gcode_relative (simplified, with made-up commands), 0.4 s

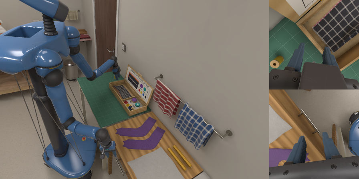R 439 -410 92, 26 0 -97, -97 1 -26, 40. L 444 536 103, 25 -10 -96, -38 -92 0, 46. Base. Camera 468 -1004 1108, 9 79 -60, 99 -4 10

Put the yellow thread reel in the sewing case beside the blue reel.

T2 G91 G1 X-25.6 Y74.1 Z-6.1 A0.0 B0.2 C3.9 S49.0
